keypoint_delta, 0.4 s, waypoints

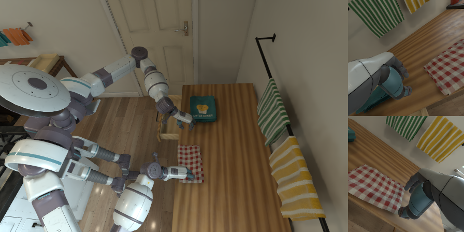R -70 1018 290, 13 99 1, 99 -13 -1, 62, tips 22 16 153, 30 99 155, 6 99 155. L -32 994 615, 1 100 0, -100 1 7, 31, tips 21 -33 153, 30 -84 155, 6 -84 154. Base. Camera 1886, -10 81 58, 99 12 0

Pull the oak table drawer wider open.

R500500501504499499495500499t500500500i500500500m500500500 L449503587493500494506500502t500504500i500497500m500497500 B500500500
